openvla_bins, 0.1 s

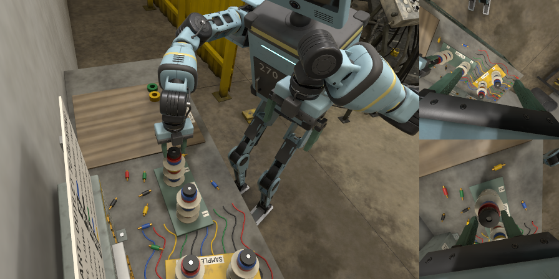R -117 38 982, -8 67 74, 94 -19 28, 50. L 186 -21 713, -9 67 74, 69 58 -44, 110. Base. Camera 1755, 9 -67 -74

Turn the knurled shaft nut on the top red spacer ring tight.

128 128 128 131 102 100 116 128 128 128 128 128 128 255 128 128 128
